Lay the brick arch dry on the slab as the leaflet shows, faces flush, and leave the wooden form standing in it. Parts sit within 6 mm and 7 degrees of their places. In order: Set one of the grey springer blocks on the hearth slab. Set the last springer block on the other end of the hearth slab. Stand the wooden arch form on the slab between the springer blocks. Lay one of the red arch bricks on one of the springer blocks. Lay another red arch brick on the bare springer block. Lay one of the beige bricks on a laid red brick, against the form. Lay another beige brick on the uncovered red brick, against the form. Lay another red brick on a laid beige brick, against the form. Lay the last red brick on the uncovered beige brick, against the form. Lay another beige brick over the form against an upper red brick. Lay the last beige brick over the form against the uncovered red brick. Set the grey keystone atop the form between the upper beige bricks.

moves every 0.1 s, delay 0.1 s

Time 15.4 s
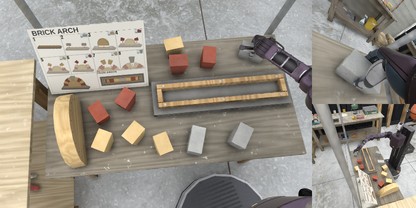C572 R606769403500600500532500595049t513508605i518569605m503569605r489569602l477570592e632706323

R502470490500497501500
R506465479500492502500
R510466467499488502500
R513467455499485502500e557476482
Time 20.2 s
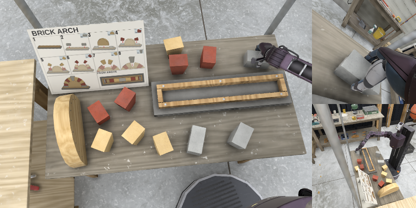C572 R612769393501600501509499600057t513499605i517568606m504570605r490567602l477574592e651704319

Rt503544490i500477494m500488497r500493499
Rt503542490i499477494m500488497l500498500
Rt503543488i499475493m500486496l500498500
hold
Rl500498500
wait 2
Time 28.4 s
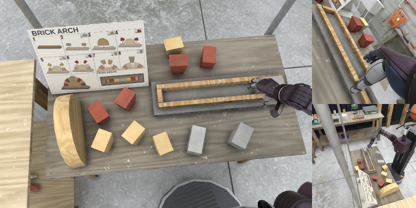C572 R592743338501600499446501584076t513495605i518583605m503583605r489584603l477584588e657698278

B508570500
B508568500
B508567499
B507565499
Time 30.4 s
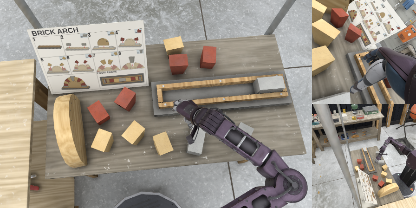C572 R525743317500600500434501575076t513495605i518583605m503583605r489584603l477584588e590700255

R518506481499481500500
R518509481500481501500
R517511482500480501500
R515513483500480500500
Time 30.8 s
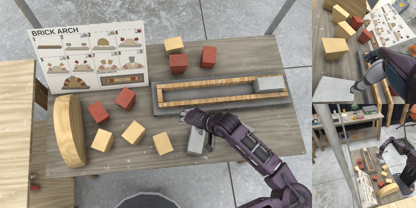C572 R533745310500600500417500556076t513495605i518583605m503583605r489584603l477584588e593703246

R513515485500481500500
R511515487500483500500
R509513490500487500500
R505510494500490499500
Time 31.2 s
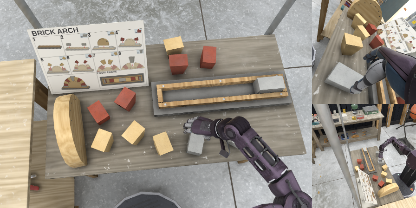C572 R538751303499600500405499532076t513495605i518583605m503583605r489584603l477584588e595704241

R501506497
R499502499500498500500
R499500500
hold
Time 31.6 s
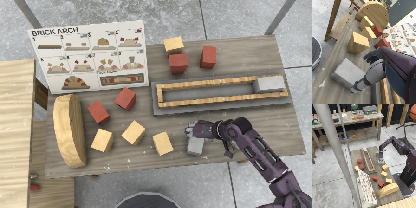C572 R540754302500600500403500524076t513495605i518583605m503583605r489584603l477584588e595704241

hold
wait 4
R498507500500499499500
R498515500
R498522500
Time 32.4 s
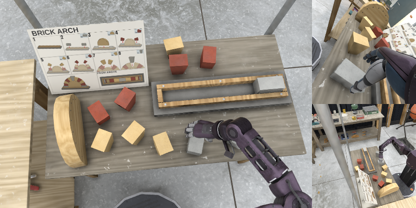C572 R540754302500600500403500523076t513495605i518583605m503583605r489584603l477584588e595704242

R499524500t500504500i500496500m500496500r500496500l500497502
R499523500
R499520500
R499516499t500503500i500498500
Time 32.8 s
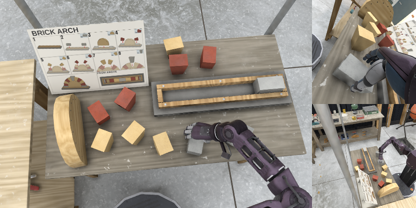C572 R540763302500600500403500523069t513498605i518580606m503580605r489581603l477581589e594704244

R500512499t500515501i499492501m500496500
Rt500504500i500498500m500499500
R499502500t500497500i500502500m500501500
Rt500492499
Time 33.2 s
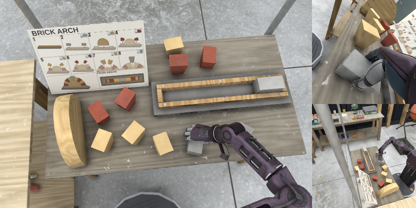C572 R540769302500600500403500523056t513507606i517574606m503577605r489580603l477581590e594704245

Rt500495499i500497500m500495500r500496500l500498501
Rt500496500i500497500m500495500
Rt500498500m500495500r500496500l500498501
Ri500497500m500495500r500496500l500496501
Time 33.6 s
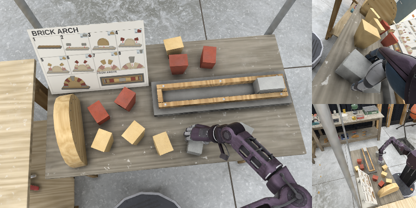C572 R540769302500600500403500523063t512499605i518575606m503575606r489577603l477579590e594704245

Rt500498500m500495500r500496500l500496501
Rm500495500r500496500l500495501
Ri500497500m500500499r500495500l500493500
Rt500498500m500501500r500495500l500494500
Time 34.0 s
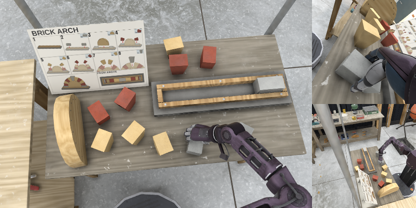C572 R540769302500600500403500523063t512496605i518572606m503571606r489572603l477574591e594704245

Ri500497500r500500499l500495500
Rt500503501i500500499m500499500r500500499l500499500
Rt501518502i500493499m500494499r500498500l500498500
Rt501536500i500484498m500490498r500495500
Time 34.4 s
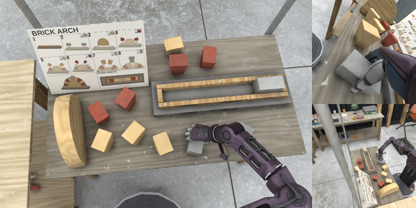C572 R540769302500600500403500523062t512496605i518571605m503572605r489571602l477569591e594704245

Rt502545494i499478497m500488498r501494500
Ri499478496m501488497r501493499l500497501
Rt502538491i499475495m501485497r501492499l500494501
hold
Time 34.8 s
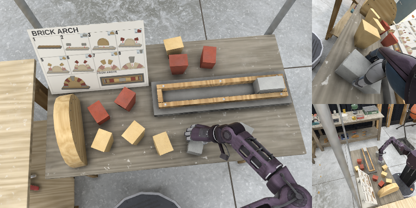C572 R540769302500600500403500523049t513507607i517569605m503570605r490570602l477569592e594704245

Rl501495500
Ri500477495m500487497r500493499
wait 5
R500498500
Rt500539491l501496500
hold
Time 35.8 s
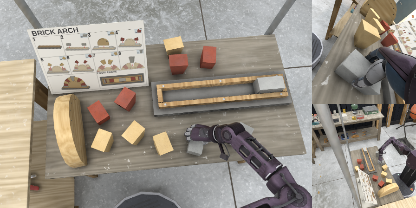C572 R540769302500600500403500523049t514506606i517568605m503568605r489568602l477567592e594704245

hold
R499494499e500504496
R499488499t498539491m501488497l501497500
R498481501501502499500
R498478502500504499500
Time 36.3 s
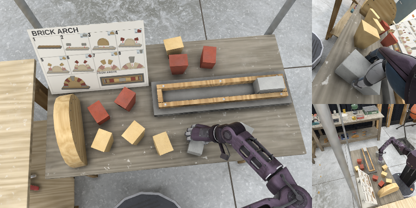C572 R540767302500600500403500523049t514506606i517568605m503568605r489567602l477566592e594705244

R496474507500508500500
R494475512500512500500
R492477518500516500500
R490479521499519500500
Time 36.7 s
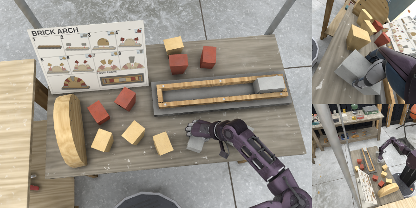C572 R539759305500600500405501533049t513506606i517567605m503568605r489567602l477567592e594705243

R489479524499520500500
R489480526500520500500
R489482527500520500500
R488485527500520500500
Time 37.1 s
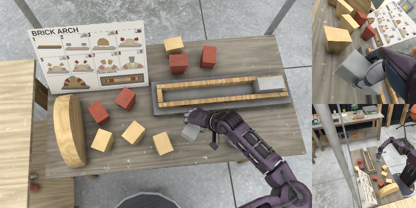C572 R535752314500600498417501556049t513506606i517567605m503568605r489567602l477567592e592702249

R487487528500520500500
R487490528500520500500
R487493529501520499500
R487495528501520499500t498540491
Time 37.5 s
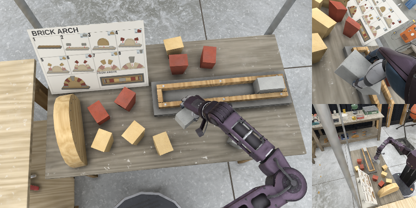C572 R531747326499600497436502577049t513506606i517567605m503568605r489567602l477567591e588699258

R487497529501520499500
R487498528501520499500
R487500528501520499500e479491526
R488501526501520499500
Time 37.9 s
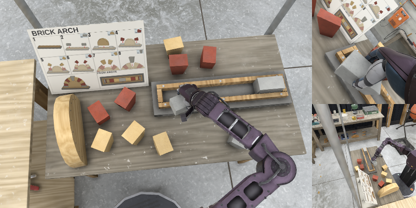C572 R526747338500600498460502591049t513506606i517567605m503568605r489567602l477567591e582697268

R489501523501517499500
R491502519501515499500
R493503514501511500500
R495504509501508500500
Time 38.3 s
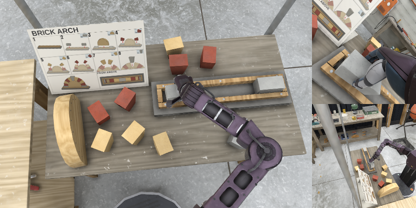C572 R522749347500600499480502598049t513506606i517567605m503568605r489567602l477567591e573695277

hold
R499498500
hold
hold
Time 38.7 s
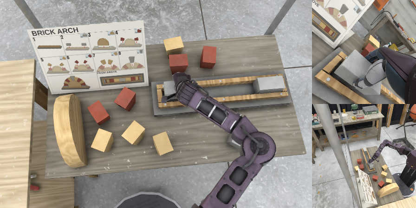C572 R521751351500600499490501599049t513506606i517567605m503568605r489567602l477567591e571695280

hold
hold
R499497498
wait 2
R499500498
R498505498501499502500
R498508498
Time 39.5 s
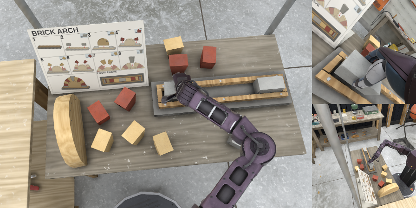C572 R520751350500600499489500599049t513506606i517567605m503568605r489567602l477567591e571695280

R499509498
R500509498
R499509498
R498507499
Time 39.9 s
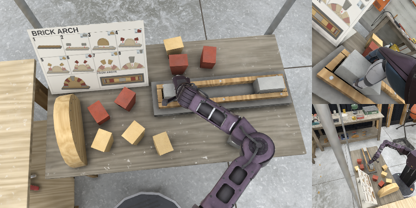C572 R520757350498600500489500599049t513506606i517567605m503568605r489567602l477567591e571697280

R497506498
R497504498
R497502498
R498502499
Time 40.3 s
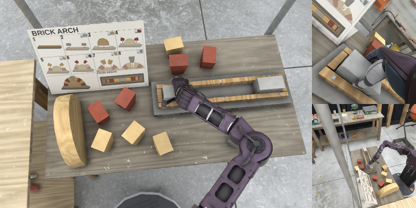C572 R519760350498600500489500599049t512506606i517567605m503568605r489567602l477567591e570699281

R499502499t498540491i501478495l500496500
hold
R500498498
hold
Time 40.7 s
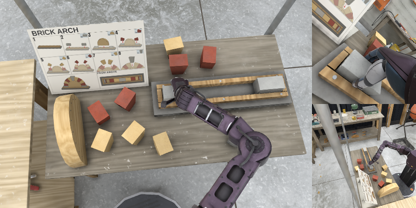C572 R519761350498600500489499599049t512506606i518567605m503568605r489567602l477567591e570699281

Ri499479495l500497501
hold
R499500498t498521498i500489498m500494499r500497500l500498500
Rt501500500i501500500m500499500r500499500l500500499
Rt500498500i501502500m500502500r500502500l500502499
Rt500496500i500504500m500504500r500504500l500504500
Rm500504500r500504500l500504500
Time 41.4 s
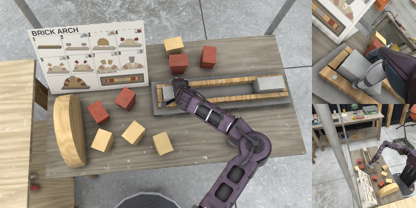C572 R519761350498600501489499599053t513503606i519569605m503569605r489568602l477568591e570699281

Ri500502500
Rt500499500i500508500m500508500r500508500l500507500
Rl500507499
R500494500t500496499i499510500m500510500r500510500l500509498
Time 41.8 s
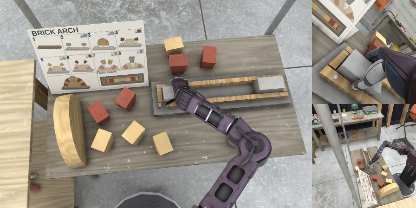C572 R519761350498600500489500599062t512500606i519576605m503576605r489576602l477576591e570699281

R500484499t500496499
R498475498500499500500t500496499l500504498e503489497
R496470497500497500500l500502499e502486497
R488470495500492500500
